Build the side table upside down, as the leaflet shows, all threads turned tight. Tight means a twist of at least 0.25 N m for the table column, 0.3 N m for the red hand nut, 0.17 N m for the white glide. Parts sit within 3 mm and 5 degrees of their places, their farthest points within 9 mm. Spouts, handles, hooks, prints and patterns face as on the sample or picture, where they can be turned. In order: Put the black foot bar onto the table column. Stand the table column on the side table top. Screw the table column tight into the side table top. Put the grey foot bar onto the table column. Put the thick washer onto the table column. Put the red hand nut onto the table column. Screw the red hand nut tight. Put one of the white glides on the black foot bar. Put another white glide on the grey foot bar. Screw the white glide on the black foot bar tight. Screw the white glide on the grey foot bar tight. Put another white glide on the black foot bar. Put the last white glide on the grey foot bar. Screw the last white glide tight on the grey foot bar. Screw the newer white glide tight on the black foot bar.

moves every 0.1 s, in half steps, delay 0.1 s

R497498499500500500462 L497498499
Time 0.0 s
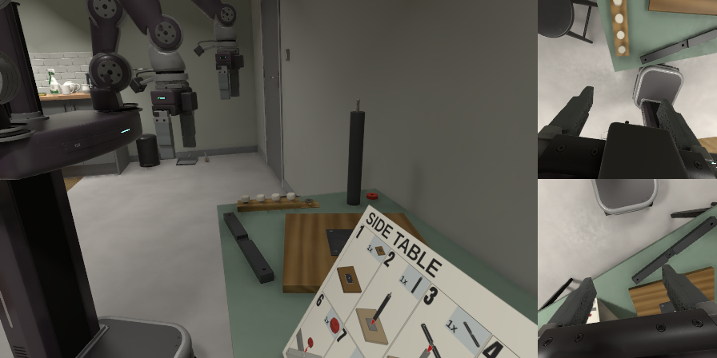C519 R452541424501600500519500598094e408431411 L469521518499600500480500402094e415425500

R500504504500492500500
R506510513501480502500
R513522529499456503500
R524536549500430500500
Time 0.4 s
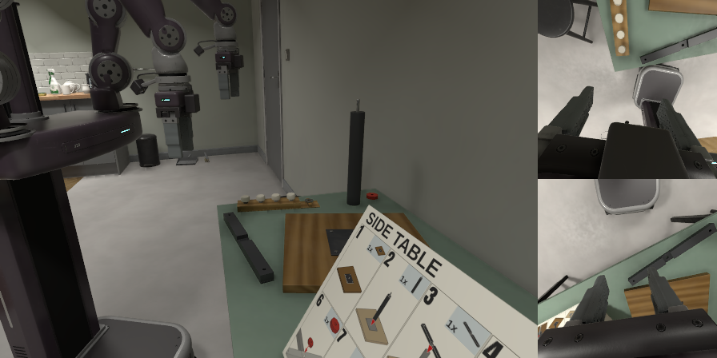C519 R453543427500600500503500600056e411433413 L469521518499600500480500402094e415425500

R532550562502408499500
R537560573502396499500
R539566579502390499500
R540570581502388499500
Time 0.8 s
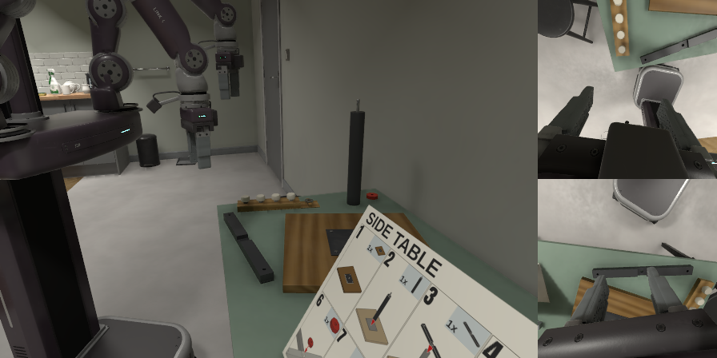C519 R461556442499600499436500577056e422445424 L469521518499600500480500402094e415425500

R540576581502386499500
R540582581504388498500
R538594577504394498500
R535602570504406498500
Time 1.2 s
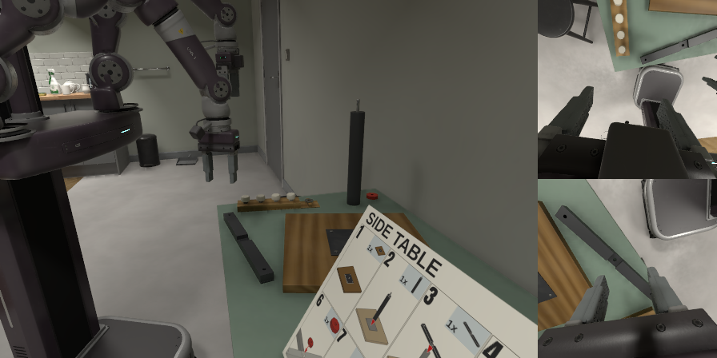C519 R470573459499600499400499506056e432464436 L469521518499600500480500402094e415425500

R526606554502426499500
R518598536504452498500
R508582518504474498500
R503562507503488497500
